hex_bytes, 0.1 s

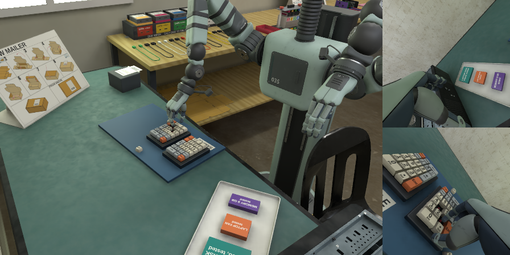R -44 632 1008, 0 100 1, -75 1 -66, 16, tips 12 19 105, 13 59 106, 5 36 58, -8 34 52. L 299 377 609, 0 100 0, 74 0 67, 81, tips 13 10 103, 18 -89 104, 3 -89 105, -11 -90 102. Base. Camera 686, 1 55 84, 100 -2 0

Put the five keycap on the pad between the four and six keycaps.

7C07EB7C68037FE771C8E8008008008008008008008008008007FF80D7F9801802800800800000800800800800800800800800800800800800800800800
